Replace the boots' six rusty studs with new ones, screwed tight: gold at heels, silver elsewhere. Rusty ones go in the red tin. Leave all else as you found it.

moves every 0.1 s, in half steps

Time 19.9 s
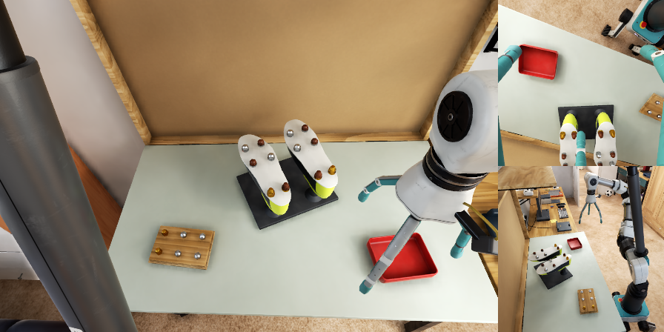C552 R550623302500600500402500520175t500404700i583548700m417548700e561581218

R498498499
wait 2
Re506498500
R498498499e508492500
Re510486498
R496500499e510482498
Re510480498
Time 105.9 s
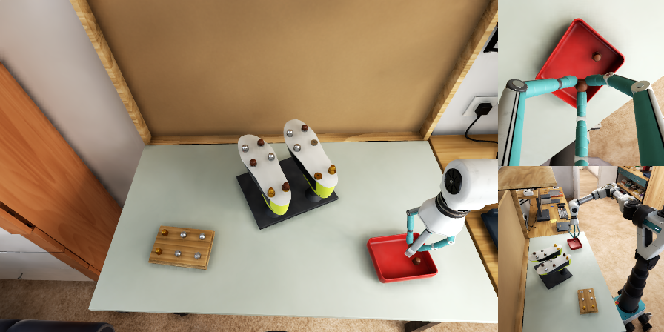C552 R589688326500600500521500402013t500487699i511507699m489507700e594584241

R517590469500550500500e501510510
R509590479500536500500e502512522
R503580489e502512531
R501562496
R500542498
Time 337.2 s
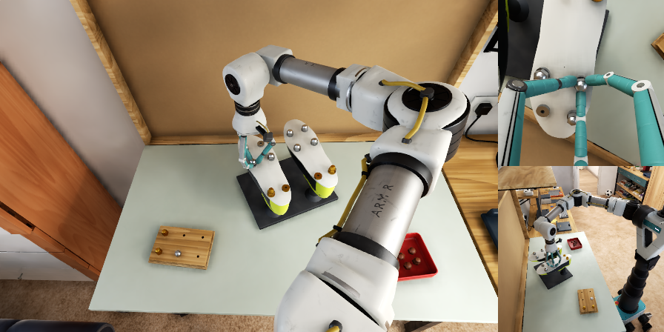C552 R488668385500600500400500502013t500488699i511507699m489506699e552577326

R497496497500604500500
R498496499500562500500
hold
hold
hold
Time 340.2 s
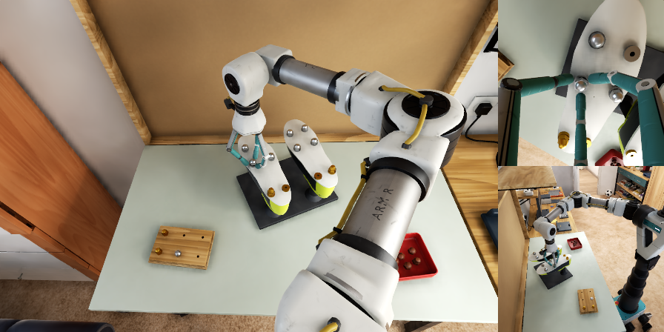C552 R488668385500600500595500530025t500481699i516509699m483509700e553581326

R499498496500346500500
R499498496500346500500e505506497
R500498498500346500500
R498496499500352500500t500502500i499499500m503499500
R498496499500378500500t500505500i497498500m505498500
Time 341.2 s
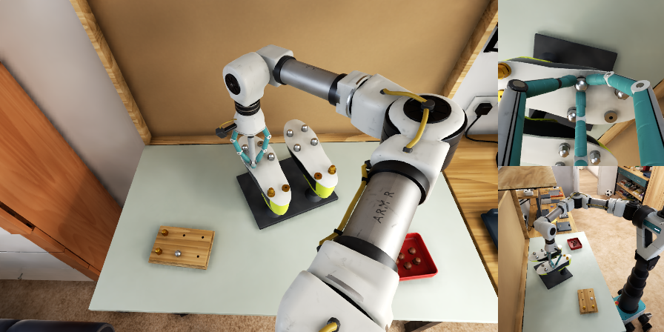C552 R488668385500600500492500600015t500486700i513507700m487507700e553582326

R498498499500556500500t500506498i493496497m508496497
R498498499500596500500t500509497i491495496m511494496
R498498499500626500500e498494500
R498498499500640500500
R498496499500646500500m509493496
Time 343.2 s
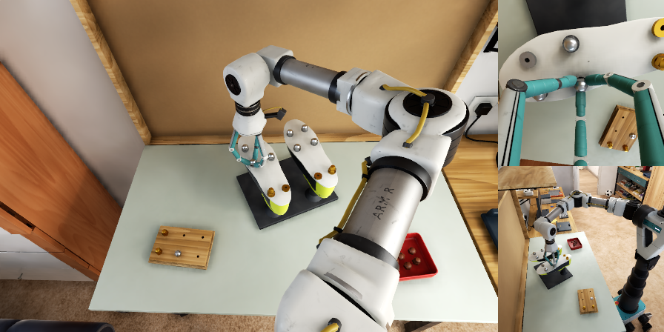C552 R488668385500600500455500411013t500487699i512506699m488506700e553580326

R497498497500650500500t500509497i491496497
R497498497500650500500i490496497m510492496
R497498497498650500500t500508497i491497497m509493496
R497498497498648500500i491496497
R498498499500648500500e497494503
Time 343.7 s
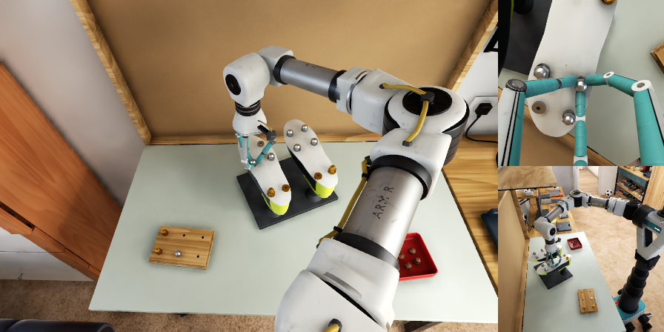C552 R488668385500600500400500490013t500487699i511506699m488506699e553579326

R497498497500642500500t500508498i492496497
R497496497500606500500t500509497i490496496m511493496
Rt500508498i491496497m509494497
R500498498500526500500m510493497
Rt500509497i491495497m511493496
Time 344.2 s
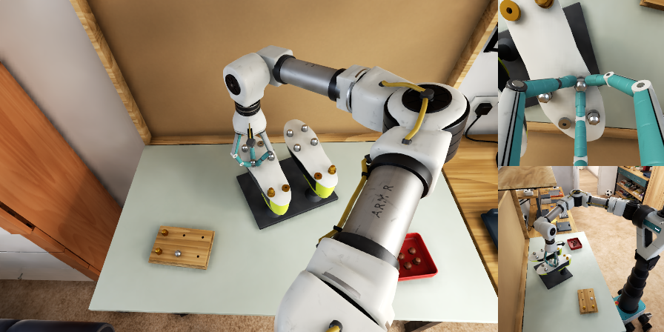C552 R488668385500600500411500545013t500487699i511506699m488506700e552578326

Rt500508497i492496497m509493496
hold
Rt500506499i494497498m507495498
R497496497500496500500t500502499i498499499m502498499
R497496497500490500500t500499500i501500500m499500500
R497498497500478500500t500499500i501501500m499501500
R498498499500460500500t500498500i502501500m499501500
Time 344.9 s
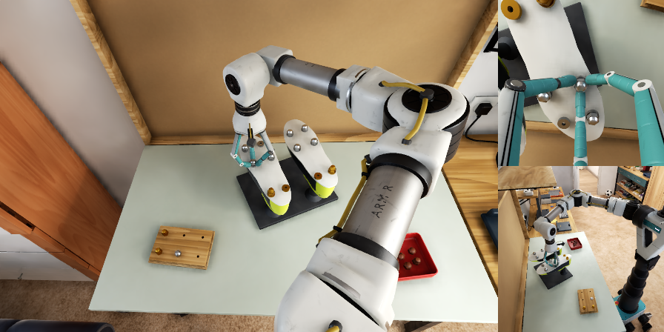C552 R488668385500600500409500541016t500486699i513507699m487507700e552578326

R500498498500428500500t500498500i502501500m498501500
R500498498500396500500t500496500i503501500m497502500
R500498498500372500500t500497500i502501500
R499496496500360500500e502506500
R497496497502356500500i501501500
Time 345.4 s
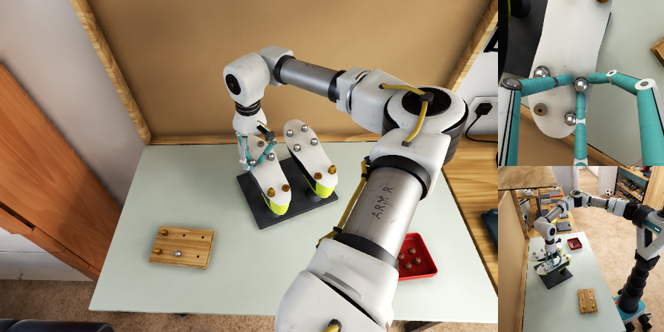C552 R488668385500600500403500477024t500482699i516508699m484509700e552579326

R497496497502356500500
R498496499502356500500
R500496498500356500500e500500500
R500498498500354500500
R497496497500354500500t500499500
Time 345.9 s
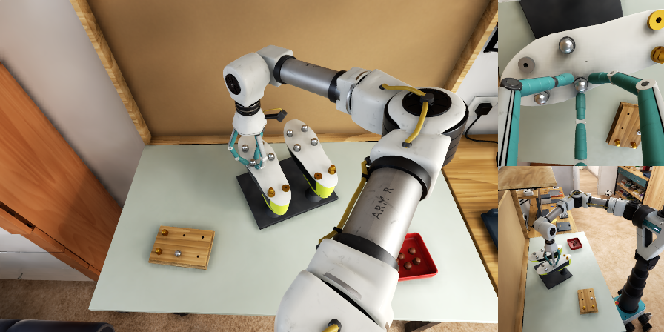C552 R488668385500600500465500406024t500481699i516509699m483509700e553579326

R497498497500354500500
R497498497500354500500
R500498498500354500500
R499498496502356500500e502504500
R500496498502356500500
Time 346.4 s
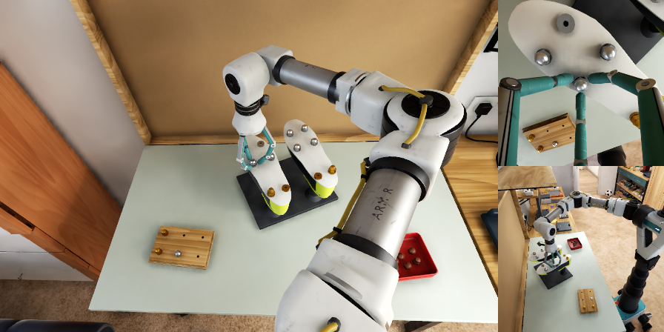C552 R488668385500600499558500419025t500481699i516509699m483509700e553581326

R500496498502356500500
R500496498500354500500
R499498496500354500500
R497496497500354500500e500500500
R497496497500360500500t500502500i498499500m503499499
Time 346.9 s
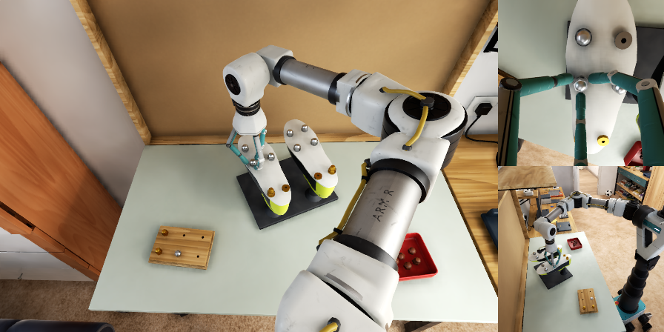C552 R488668385500600500600500503025t500481699i516509699m483509700e553581326

R498496499500384500500t500504500i496498500m505498499
R498498499500412500500t500504500m505498500
R500498498500444500500t500504500i497498500m503498500
R500496498500468500500t500504500i496498500m503498500
R497496497500490500500t500504500m499500500
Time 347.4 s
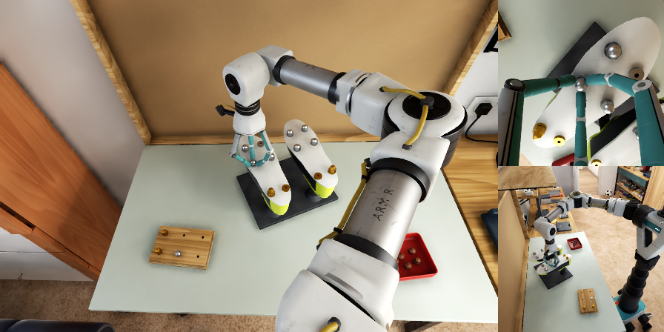C552 R488668385500600500582500558016t500485699i512507699m488507700e553581326

R497498497500514500500t500501499i498499499m502499499
R497498497500554500500t500505498i494496497m508496497
R499498496500594500500t500507497i491494496m512494496
R499496496500624500500
R500496498500638500500m509494497e500494500
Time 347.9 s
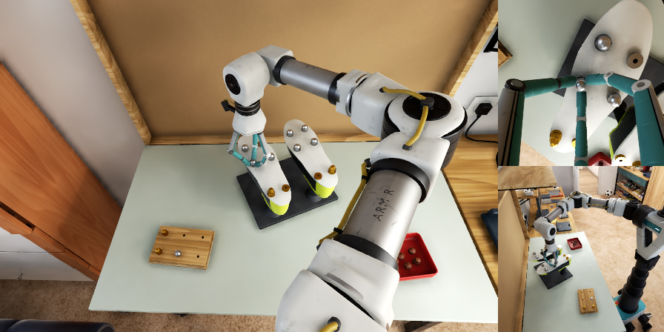C552 R488668385500600500597500524013t500487699i512506699m489507699e553581326

R498496499500644500500i489496497m508493497
R498496499500646500500i489496496
R498496499500646500500t500507498i489496496m509493496
R499498496500646500500m510493496
R499498496500646498500i489495496
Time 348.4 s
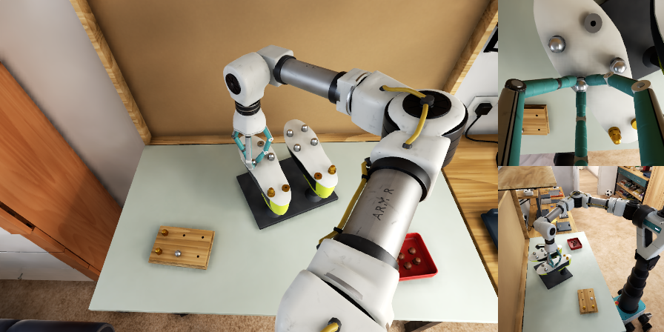C552 R488668385499600500574500433013t500487699i512506699m489507699e553581326

R499498496500646498500m511493496e500498500
R497498497500646498500t500508498
R498496499500640500500i488495496
R499496496500602500500t500508497m511493495
R500498498500560500500t500509497m511492495
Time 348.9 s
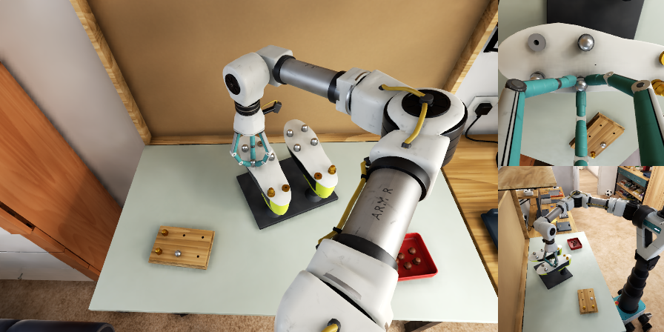C552 R488668385500600500490500400013t500487699i511506699m489506699e553580326

hold
Ri487495495m512492495
Ri487494495
hold
R497496497500504500500t500511496i484492494m515490494
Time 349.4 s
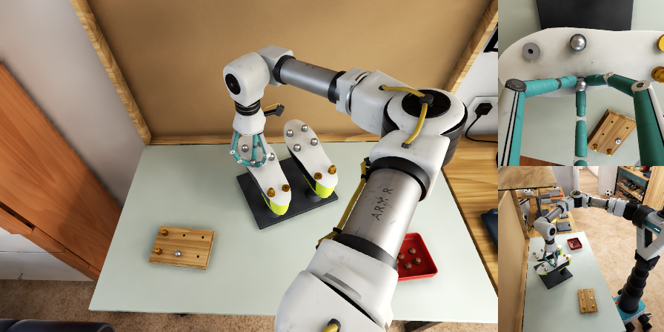C552 R488668385500600500479500402013t500487699i511506699m489506699e553580326

R497496497502518500500t500515494i480490491m519488491
R499496496502536500500i479490491m520487491
R499496496500550500500
R499496496500558500500e500496500
R498496499500562500500
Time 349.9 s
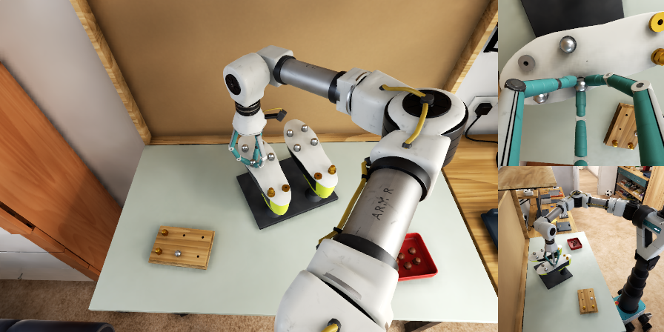C552 R488668385500600500454500411012t500487698i511506699m489506699e553580326

R497496497500562500500
R499496496500562500500
R499496496500562500500
R499496496500562500500
R499496496500562500500i477493491m517484491
